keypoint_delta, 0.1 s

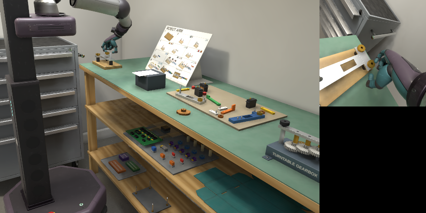R -316 386 1961, 0 100 0, -90 0 43, 24, tips 17 21 106, 16 76 108, 7 44 74, -10 40 66, -21 39 60. Base. Camera 1301, 1 36 93, 100 -4 0

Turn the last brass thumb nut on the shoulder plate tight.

R519500492496501502504501498t500499500i499499501m500500500r500500500l500500500 B500500500
